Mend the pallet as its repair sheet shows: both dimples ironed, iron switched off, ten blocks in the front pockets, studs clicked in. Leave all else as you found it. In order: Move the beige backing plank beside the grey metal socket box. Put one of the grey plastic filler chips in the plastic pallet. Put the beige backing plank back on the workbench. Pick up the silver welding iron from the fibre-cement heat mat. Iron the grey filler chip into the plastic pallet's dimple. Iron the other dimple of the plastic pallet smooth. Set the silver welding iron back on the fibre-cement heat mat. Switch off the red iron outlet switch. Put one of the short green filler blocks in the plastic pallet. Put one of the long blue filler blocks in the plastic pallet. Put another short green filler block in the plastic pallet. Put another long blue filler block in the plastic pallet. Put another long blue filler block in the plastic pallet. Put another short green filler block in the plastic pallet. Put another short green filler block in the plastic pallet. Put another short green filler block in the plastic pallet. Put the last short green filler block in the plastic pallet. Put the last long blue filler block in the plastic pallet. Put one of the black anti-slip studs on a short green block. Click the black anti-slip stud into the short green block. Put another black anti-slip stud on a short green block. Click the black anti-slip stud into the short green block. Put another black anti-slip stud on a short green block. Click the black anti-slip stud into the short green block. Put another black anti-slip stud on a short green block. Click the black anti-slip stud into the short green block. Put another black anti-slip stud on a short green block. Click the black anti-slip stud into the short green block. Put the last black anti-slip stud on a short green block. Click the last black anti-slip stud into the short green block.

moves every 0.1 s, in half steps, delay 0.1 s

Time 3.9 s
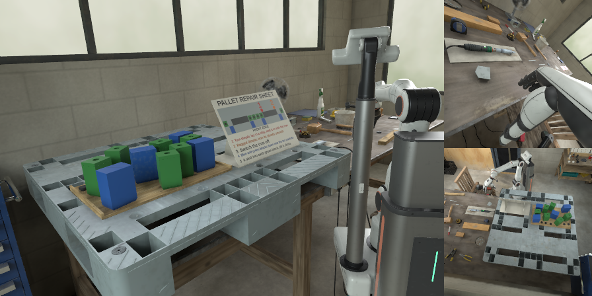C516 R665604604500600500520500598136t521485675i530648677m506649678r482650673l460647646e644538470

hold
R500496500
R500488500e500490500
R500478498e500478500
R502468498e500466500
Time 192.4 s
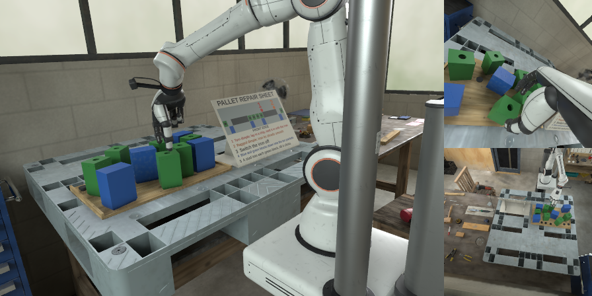C516 R450560491500600500462500593086t522513677i533620678m509620678r486557593l470556585e552469411

hold
hold
hold
R502510500
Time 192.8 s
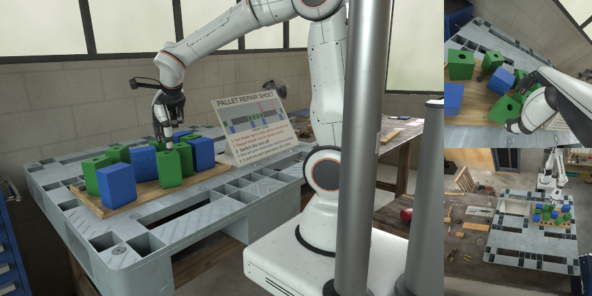C516 R450560491500600500462500593086t522513677i533620678m509620678r486557593l470556585e552469411

R502524500
R502538500
R502542500t500502500i500498500m500497500
R502536500t500507500i500492500m500492500
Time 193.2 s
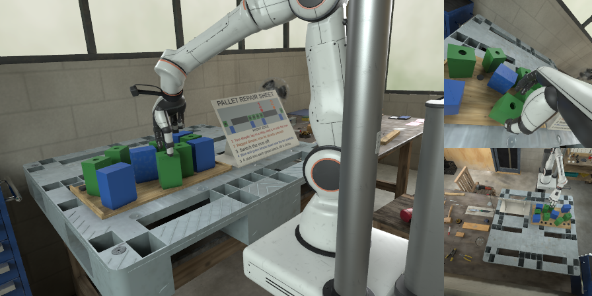C516 R450567491501600500462500593085t522513677i533620678m509619678r486557593l470556585e550469412

R502522500t500511500i500489500m500488500
R504508500t500511500i500488500m500488500
Rt500510500i500488500m500488500
Rt500510500i500494500m500495500
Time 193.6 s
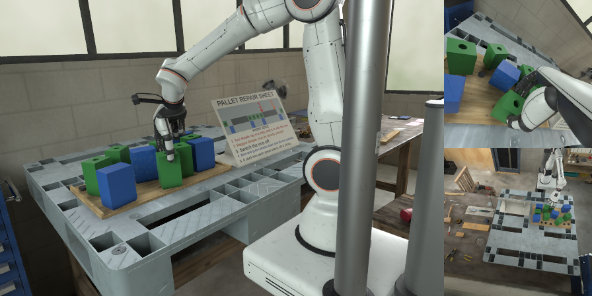C516 R450571491500600500462500593061t522525677i533607678m509606678r486557593l470556585e549469412

Rt500499500i500499500m500499500
R502496500t500511498i499495499m500495498r500500498l500500498
R502480500t501523495i499488497m500488496r500500496l501500496
R504460500500502500500t502531492i499484496m500485495
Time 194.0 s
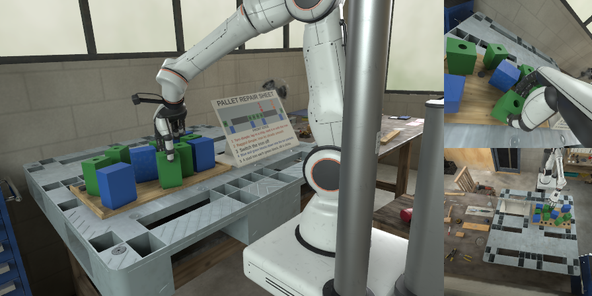C516 R450570491501600500462500593056t522527677i533604678m509604678r486557592l470556583e550469412

R522444503500510500500t502528494i499486497r499500496l501501496
R542444507500520500500t502529493i498484497m499483495r499500496l501501496
R564464510500528500500t502528494m499484496r500500496
R576490514500534500500t502527494r500501496l500501497
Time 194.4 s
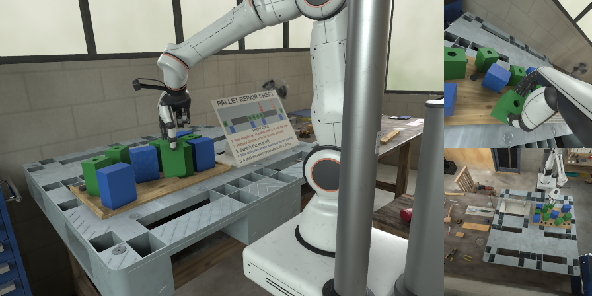C516 R456559493500600500472500596054t522528677i533603678m509603678r486557587l470557578e554468410

R583504515500538500500t502527494i499486497m500486496r500501496l500501497
R583504515500538498500t502526494r500501496l500501497
R582504514500540498500t502525495i499487498m500487497r500501497l500501497
R580504514500540498500t502524495r499502498
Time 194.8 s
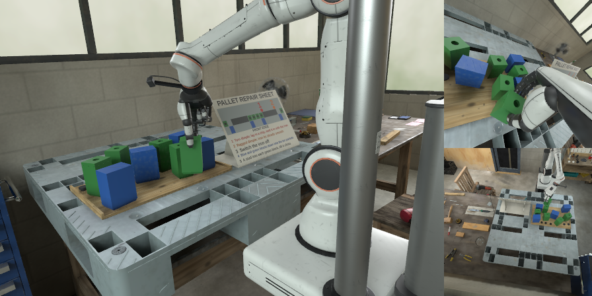C516 R473560496499600500499500600054t522527677i534602678m509602678r486558582l470558574e560468406

R583504515498538496500i499488498m499488497r499502498l500501498
R581502516498538496500t502523495
R583504515500538498500t501521496i499489498r500502499
R582504514500538498500m500489497
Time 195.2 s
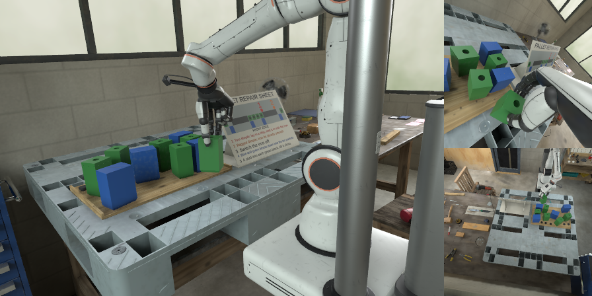C516 R490561499499600500528501596054t522527677i534602678m509602678r486560580l469559572e563468403

R580504514500538496500
R581504516500538496500t501520497
R583504515500538496500i499490498
R580506514500538498500
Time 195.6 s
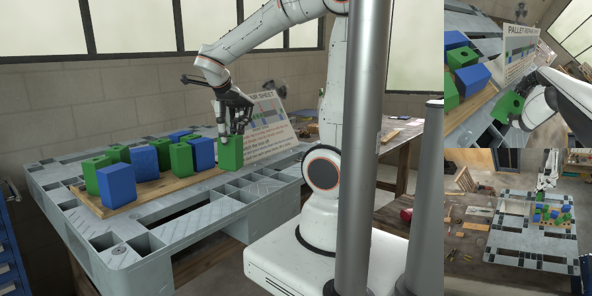C516 R507562502499600500554501584055t522526677i534602678m509602678r486561580l469559572e565468401

R578512514500538498500
R572516514500534496500
R544522509500520496500
R516526504500508496500t502519497i499491498m500490497
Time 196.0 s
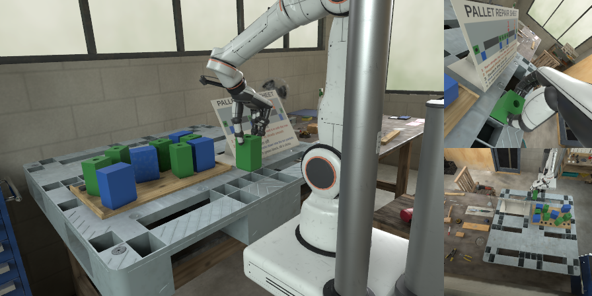C516 R523564505499600500573501568055t522526677i534602678m509602678r486561580l469559572e564468401

R504520500
R502510500
Rt501520496
hold
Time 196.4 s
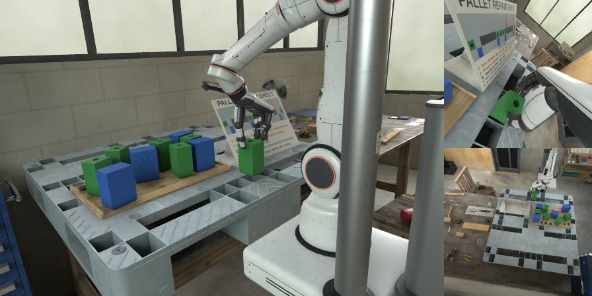C516 R523568505500600500574500567055t522526677i534602678m509602678r486561580l469559572e563468403

hold
Rt501521496i499490498
Rt501522496m499489497
Ri499489498
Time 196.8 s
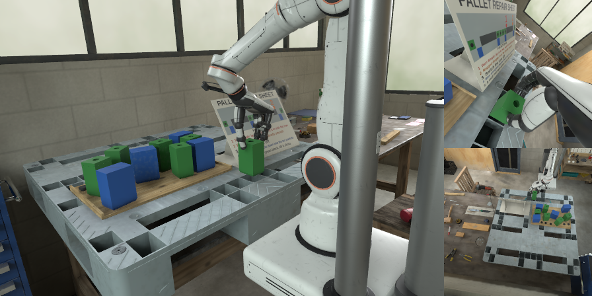C516 R523568505500600500574500567055t522526677i534602678m509602678r486561580l469559572e562468403

hold
hold
hold
hold
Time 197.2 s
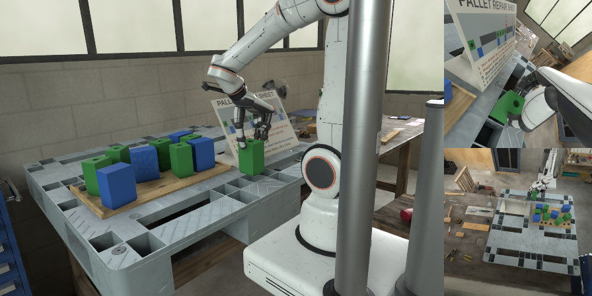C516 R523568505500600500574500567055t522526677i534602678m509602678r486561580l469559572e562468403

R498500498
hold
hold
R502498500
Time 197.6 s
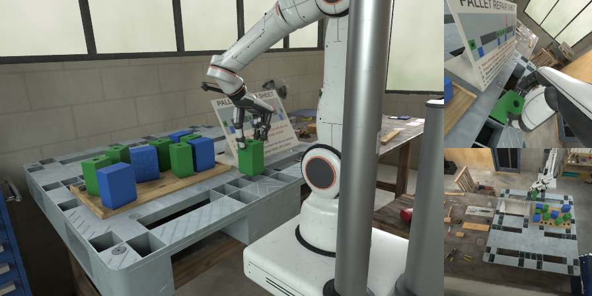C516 R523568505500600500574500567055t522526677i534602678m509602678r486561580l469559572e562468403

hold
R502500500
R502508500500500498500
R504518500498498496500
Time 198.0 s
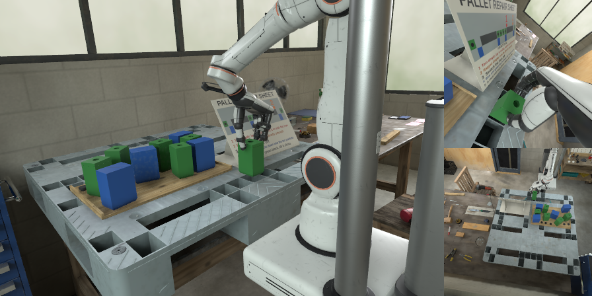C516 R523569505500600500574500567055t522526677i534602678m509602678r486561580l469559572e562468403

R504526500
R502530500
R502544498
R500558498
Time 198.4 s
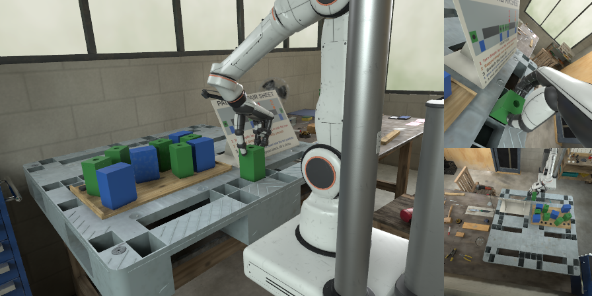C516 R524575505502600499574499568055t522526677i534602678m509602678r486561580l469559572e561468406

R502572500
R502578500
R502570500
R500550500t501516498i499492499m500492498
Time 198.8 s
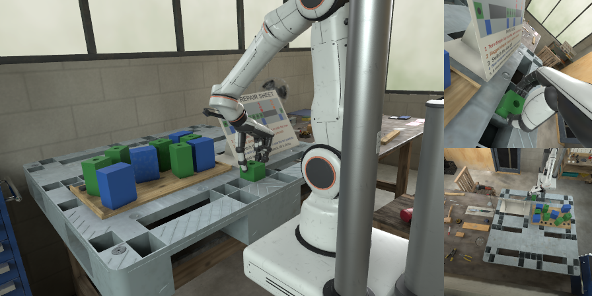C516 R524591505502600499574499568055t522526677i534602678m509602678r486561580l469559572e555468412

R502528498t500505499i500497499m500497499
R500512498t500499500i500501500m500501500
Rt500499500
Rt500499500i500502500m500502500
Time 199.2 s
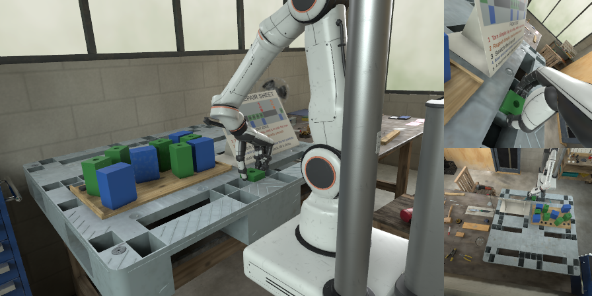C516 R524597505502600499574499568058t522524677i534603678m509603678r486561580l469559572e552469416

R502498500t500498500i500502500m500502500
Rt500496500i500507500m500507500r500499502l500499502
Rt500494500i500509500m500509500r500496505l501498505
Rt500497500r500497509l501496506
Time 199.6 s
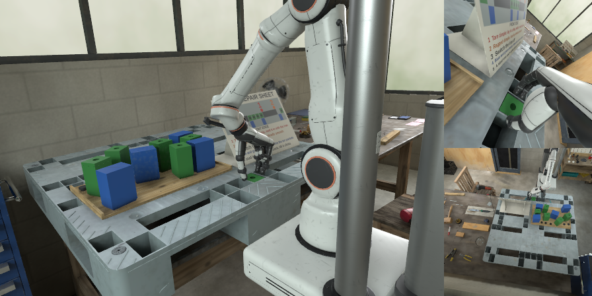C516 R524597505502600499574499568069t522520677i534610678m509610678r486559582l469558574e552469416

Rr500499506l501498507
R494482496r500500503
R484460490502500502500r500500503l500501504
R461442483502500504500t500495500i500506500m500506500l500500503
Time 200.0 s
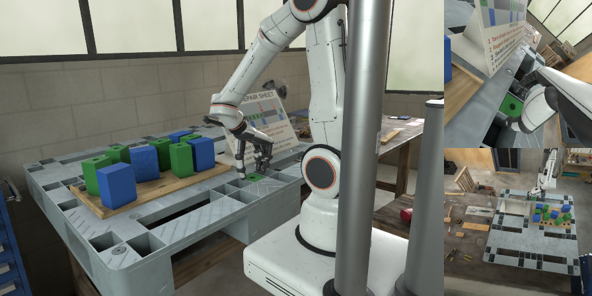C516 R523594504502600499574499568073t522519677i534613678m509613678r486558588l469556581e553469415

R439436474500498504500t500489500i500511500m500511500r500500503
R425434468498496502500t500485500i500515500m500515500r500500503l501500502
R421436466498496500500t500484500i500515500m500515500r500500503l501499501
R419438464498496500500t500490500
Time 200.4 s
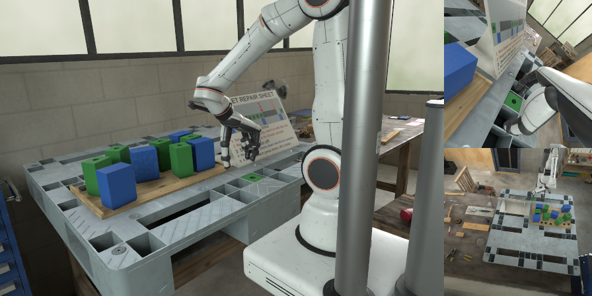C516 R509580499500600501573499569100t522506677i534627678m509627679r486557592l470556584e556468410

R419438464498494500500
R417438467
R419442466496496502500
R415450465496494502500
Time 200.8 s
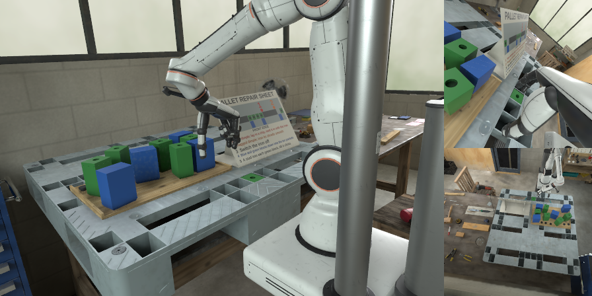C516 R491567491501600501571498571114t522499677i534634678m509634679r486557594l470555584e553468410

R411456463
R407472461498496502500
R401486459498494502500
R401496459498494502500
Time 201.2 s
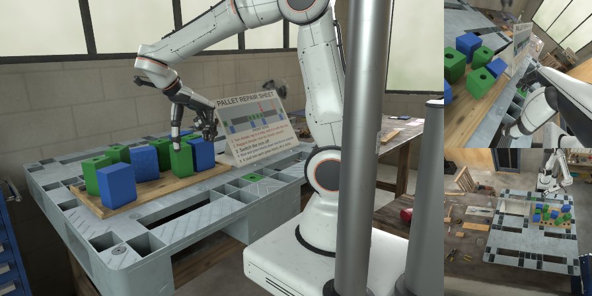C516 R472559483500600501568499573114t522499677i534634678m509634679r486557594l470555584e545470413

R401500459498494502500
R399502457
R401504459498496502500
R403504459498494502500
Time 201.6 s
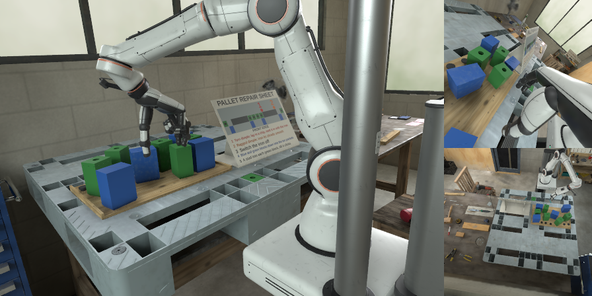C516 R450559474501600501566499575114t522499677i534634678m509634679r486557594l470555584e530474415

R403502459498494502500
R403502459498494502500
R403502461498494502500
R421502466
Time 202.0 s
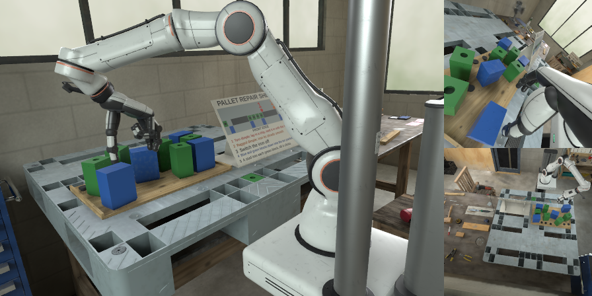C516 R428559465502600500563499578114t522499677i534634678m509634679r486557594l470555584e513482416

R445502476500496504500
R468500487
R484498494
R494498498
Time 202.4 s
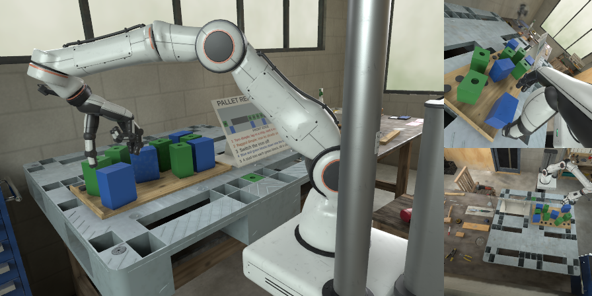C516 R417560461501600501562499579114t522499677i534634678m509634679r486557594l470555584e502490415

hold
hold
hold
hold
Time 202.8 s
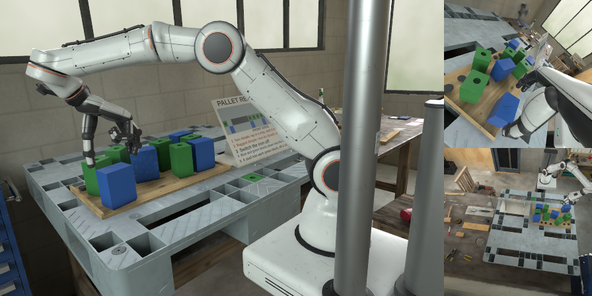C516 R416560460500600500561500579114t522499677i534634678m509634679r486557594l470555584e502491415

hold
R504498500
hold
hold
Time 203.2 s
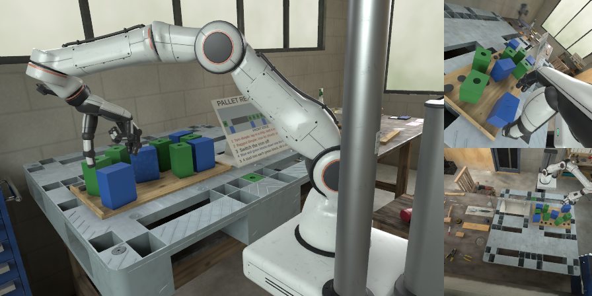C516 R416560460500600500561500579114t522499677i534634678m509634679r486557594l470555584e502491415

R502510502
R502524504
R502538504500502500500
R502542502t500502500i500498500m500498500
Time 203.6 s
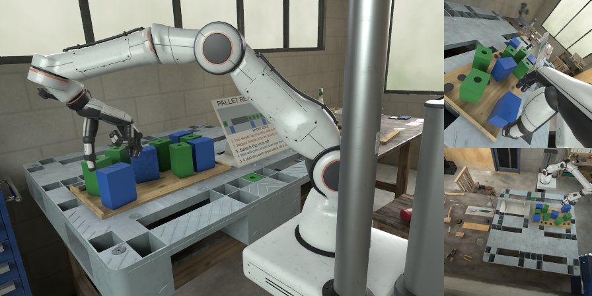C516 R416563461500600500562500579114t522499677i534634678m509634679r486557594l470555584e502491415

R502534500t500507500i500492500m500492500
R502522500t500511500i500489500m500489500
Rt500510500i500489500m500489500
Rt500510500i500489500m500488500
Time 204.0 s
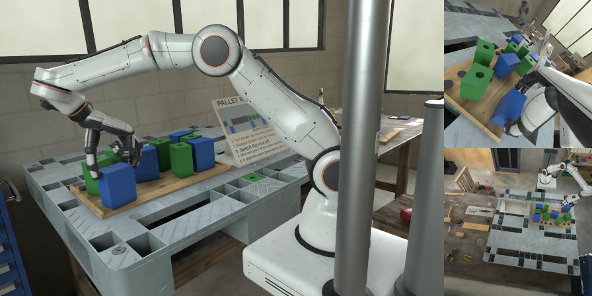C516 R416570461500600500562500578096t522507677i534625678m509625679r486557594l470555584e500492415

Rt500510500i500496500m500495500
R504498500t500497500i500495500m500495500
Rt500505500i499497500m500496499r500500499
Rt500518499i499490500m500489498r500500496l500501497
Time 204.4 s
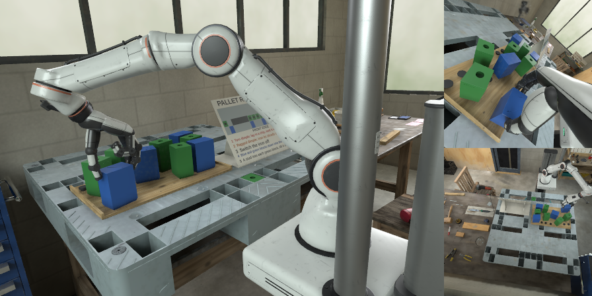C516 R416570461500600500562500578086t522511677i534618678m509618679r486557594l470555584e500492415

R504496498t501534496i499486498m500486496l501501496
R504480500t502535495i499485498m500485496r500500496
R504460498500498500500t502536495i499483498m499482496r500500496l501501496
R510444488500492500500t502533496i499483499m499483497r500500496
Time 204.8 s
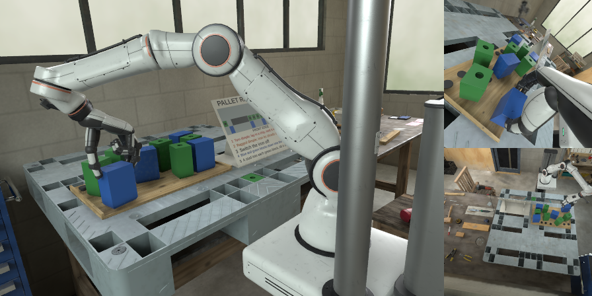C516 R416567461500600500562500579082t522514677i534617678m509617678r486557588l470556580e501492415

R517444475500482500500t502530497i499484499r500501496l501501497
R525462465500474500500t502528497i499486499m500485497r500501496l500501497
R531484457500468500500t501527497r499501496l500501497
R533498453500466500500t501526498i499487499m500486498r499501496l500501497
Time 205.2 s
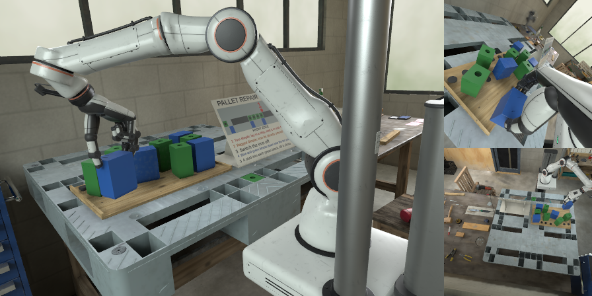C516 R420559454500600500546500589082t522513677i534616678m509617678r486558583l470558575e511483411

R533498453500466500500t501525498l500501497
R533500453500466500500i499488499m499487498r500502498
R533500453500464500500t501525498r500502498l500501499
R533500453500464500500
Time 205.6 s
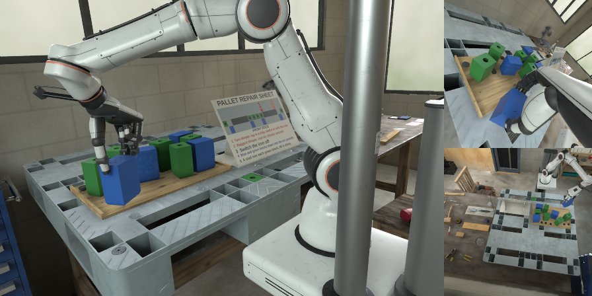C516 R426560445500600500524500597082t522513677i534616678m509617678r486560580l469559573e522477407

R533498453500466500500
R533498453498468500500
R533500453498466500500
R531500453500464500500
